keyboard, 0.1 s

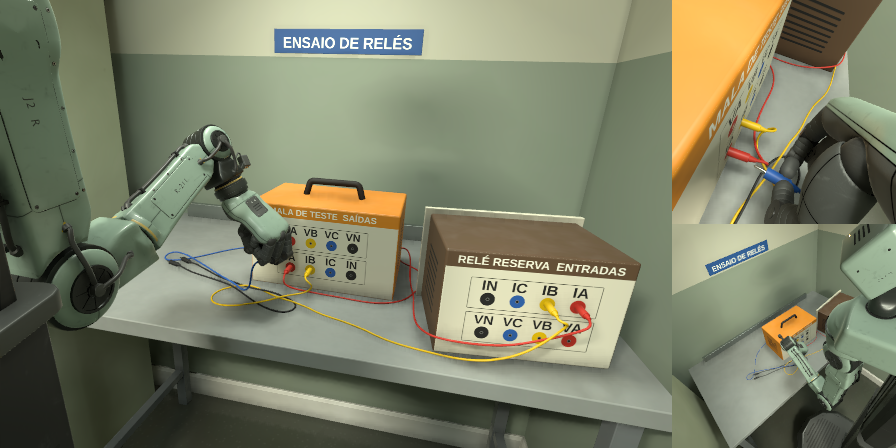R -138 332 747, -10 96 25, 91 19 -37, 0, tips 23 43 128, 25 66 130, 8 55 75, -14 52 67. Base. Camera 1271, 1 31 95, 100 -4 0

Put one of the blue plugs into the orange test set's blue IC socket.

> d16 r2 s4 i1 j2 thumb 0 2 -1 index 0 -1 -1
